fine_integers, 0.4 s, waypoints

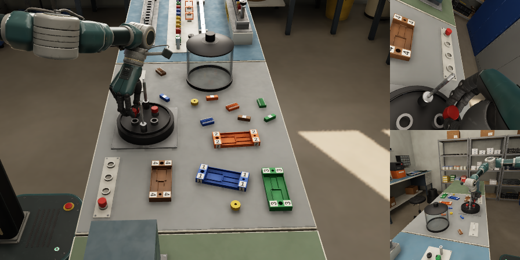R 512 -105 91, 2 -1 -100, -46 -89 0, 14, tips 15 32 124, 24 61 125, 6 60 125, -10 43 56, -22 42 51. Base. Camera 689 -1077 832, 1 76 -65, 100 -1 0
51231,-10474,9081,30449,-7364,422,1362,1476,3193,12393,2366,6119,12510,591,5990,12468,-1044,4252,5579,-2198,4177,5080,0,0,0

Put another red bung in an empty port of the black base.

51313,-10113,9122,30415,-7929,434,0,1638,4976,11803,2189,5135,12158,545,5198,12139,-1065,4277,5546,-2158,4174,5079,5,-11,-4
